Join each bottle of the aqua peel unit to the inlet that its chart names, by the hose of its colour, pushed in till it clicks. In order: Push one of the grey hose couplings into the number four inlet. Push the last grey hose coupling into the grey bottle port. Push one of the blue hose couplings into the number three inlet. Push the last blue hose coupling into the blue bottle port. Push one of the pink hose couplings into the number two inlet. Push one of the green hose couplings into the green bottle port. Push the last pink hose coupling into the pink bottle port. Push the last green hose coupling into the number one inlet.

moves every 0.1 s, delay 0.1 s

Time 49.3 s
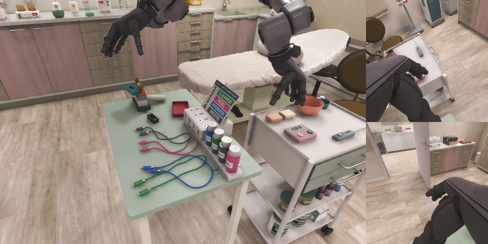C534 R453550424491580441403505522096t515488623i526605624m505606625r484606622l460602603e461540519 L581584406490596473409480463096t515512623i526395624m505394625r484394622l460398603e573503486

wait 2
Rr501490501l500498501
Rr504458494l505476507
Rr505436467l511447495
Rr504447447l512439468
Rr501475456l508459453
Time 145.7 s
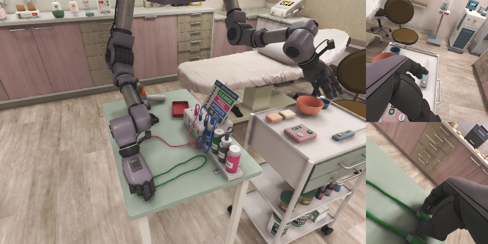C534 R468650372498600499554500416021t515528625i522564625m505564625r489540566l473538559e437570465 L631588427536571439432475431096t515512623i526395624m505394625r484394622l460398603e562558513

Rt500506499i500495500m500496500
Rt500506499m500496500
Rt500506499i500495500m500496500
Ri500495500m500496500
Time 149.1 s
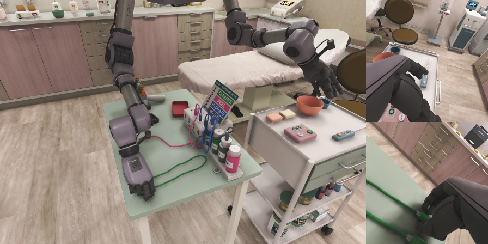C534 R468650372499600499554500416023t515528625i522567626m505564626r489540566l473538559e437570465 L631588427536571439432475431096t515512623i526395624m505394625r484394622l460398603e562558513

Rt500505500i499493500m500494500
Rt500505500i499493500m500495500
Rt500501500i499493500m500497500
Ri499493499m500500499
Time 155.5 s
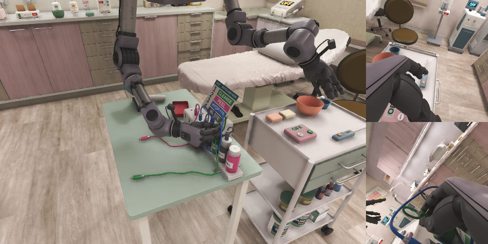C534 R531619419594500533533496406008t515537624i522560626m505560626r488543556l472540550e439575481 L631588426536571439432475431096t515512623i526395624m505394625r484394622l460398603e562558513

R499501503
R500499501
R500499501
hold
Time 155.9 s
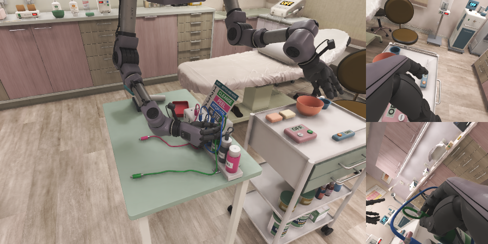C534 R531618419594501533533497406008t514537624i522559626m505560626r488543556l472540550e439576481 L631588427536571439432475431096t515512623i526395624m505394625r484394622l460398603e562558513

hold
R499500501t506533483i498479491m500480489r500500501l500500501
Rt504517493i499490496m500490494r500499504l500499504
Rt502497499i500503499m500502498r500500507l501498507
R499501500t502490501i501507500m500507499r500498509l500499506
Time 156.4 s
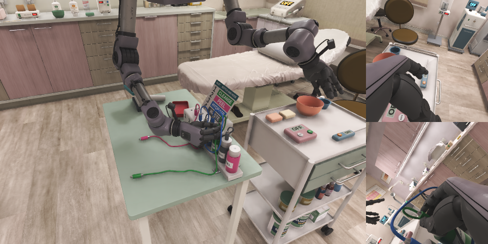C534 R531618419594501533533498406009t514536624i522560626m505560626r488542558l472539553e439575481 L631588427536571439432475431096t515512623i526395624m505394625r484394622l460398603e562558513

R498501500t501489501i501508500m500507500l500499505
R497500499t501491501m500506500l500499503
R494499499t500497500i500502500m500505500
R490497498500500501500
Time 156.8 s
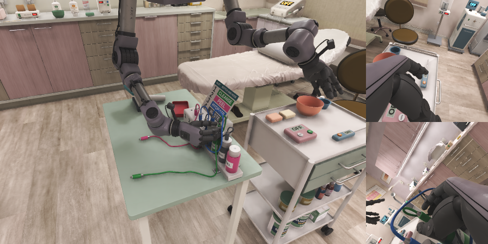C534 R530618419594501534534498406027t515526624i522568626m505568625r489540566l473538559e439575481 L631588427536571439432475431096t515512623i526395624m505394625r484394622l460398603e562558513

R480495498498500505500t500501500m500499500
R471495499495499511500
R460497504493499517500
R453498508491499521500m500499500
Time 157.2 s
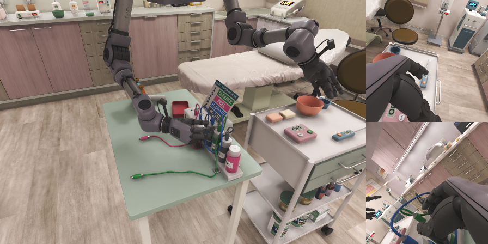C534 R520617419593514534535497406026t515527624i522567626m505568625r489540566l473537559e429574483 L631588427536571439432475431096t515512623i526395624m505394625r484394622l460398603e562558513

R451500513490498523500
R454502516490498523500
R455505519489498523500
R457507520489499523500
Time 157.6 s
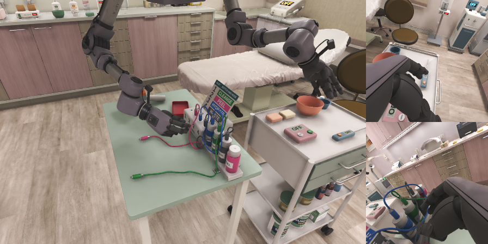C534 R498619425580550531538496408026t515527624i522567626m505567625r489540566l473537559e407565491 L631588427536571439432475431096t515512623i526395624m505394625r484394622l460398603e562558513

R457510521490499523500
R458512523490498523500
R459514524490498524500
R461516524490499523500
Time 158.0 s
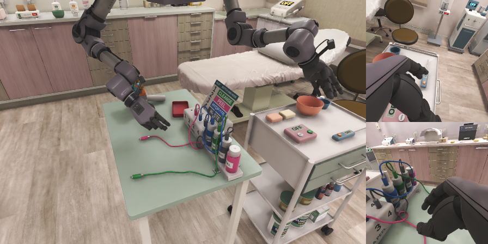C534 R478624434557579523542496410026t515527624i522567626m505567625r489540566l473537559e395556502 L631588427536571439432475431096t515512623i526395624m505394625r484394622l460398603e562558513

R462519525489499523500
R463523525489499524500
R470524522490499525500
R479523517491499524500
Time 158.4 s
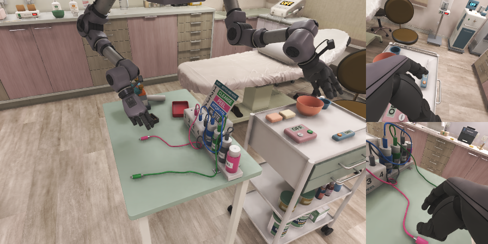C534 R461632444525596509545497411026t515527624i522567626m505567625r489540566l473537559e394552519 L631588427536571439432475431096t515512623i526395624m505394625r484394622l460398603e562558513

R489521511492499520500
R496516506494499515500
R498508502497499508500
R499503500
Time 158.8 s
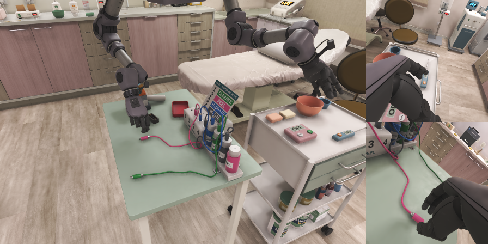C534 R456639447499600499547500412026t515527624i522567626m505567625r489540566l473537559e406557531 L631588427536571439432475431096t515512623i526395624m505394625r484394622l460398603e562558513

hold
hold
R503508497500503500500
R505515493500506500500
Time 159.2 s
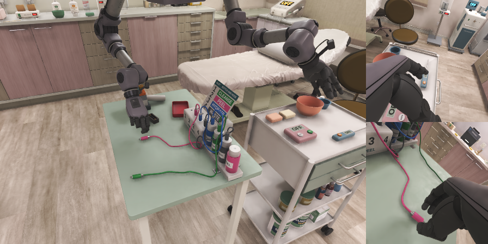C534 R456641447498600499546500411026t515527624i522567626m505567625r489540566l473537559e409558532 L631588427536571439432475431096t515512623i526395624m505394625r484394622l460398603e562558513

R506519493500507500500
R504519495500507500500
R502516498
R501511499
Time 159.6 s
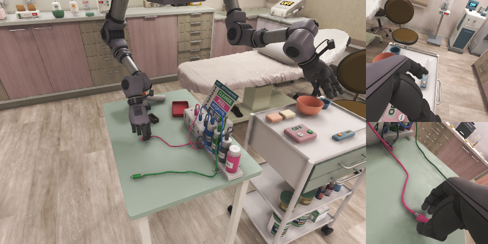C534 R458648445498600499538500407026t515527624i522567626m505567625r489540566l473537559e414562531 L631588427536571439432475431096t515512623i526395624m505394625r484394622l460398603e562558513

hold
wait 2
R499502500t500504500i500496500m500497500
Rt500505500i499495500m500495500
Ri499494500
